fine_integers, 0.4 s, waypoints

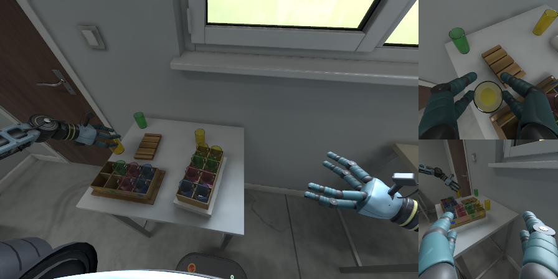R 371 -247 265, 57 79 -22, 81 -58 -2, 112, tips 19 -66 131, 19 66 131, -19 66 131, -19 -66 131. L 503 505 135, 58 -33 -74, -49 -87 0, 37, tips 19 27 131, 19 -26 131, -19 -31 132, -19 31 132. Base. Camera 130 14 627, 65 11 -75, 16 -99 0
37102,-24656,26452,-18635,-9386,-14721,11170,1858,-6585,13116,1857,6570,13121,-1857,6570,13121,-1857,-6569,13122,50259,50457,13478,26835,-7044,10284,3738,1857,2734,13098,1857,-2623,13107,-1857,-3112,13178,-1857,3144,13216,0,0,0

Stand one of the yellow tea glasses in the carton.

37020,-24664,26480,-18622,-9382,-14743,11170,1858,-6583,13117,1857,6567,13123,-1857,6567,13123,-1857,-6567,13123,41882,48462,17544,25334,-9834,9711,3972,1857,2868,13102,1857,-2757,13152,-1857,-2265,13031,-1857,2286,13061,-3,6,0
